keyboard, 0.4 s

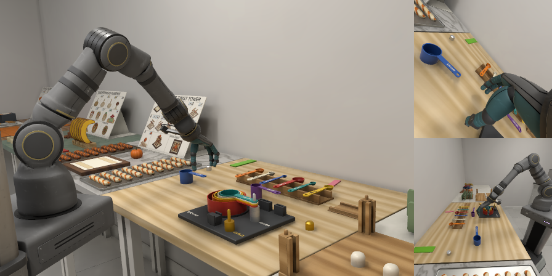R -31 340 1316, -1 100 0, 77 1 64, 61, tips 12 3 105, 18 76 105, 3 77 105. Base. Camera 444, -1 19 98, 100 6 0

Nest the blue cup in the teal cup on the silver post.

> a38 f19 w95
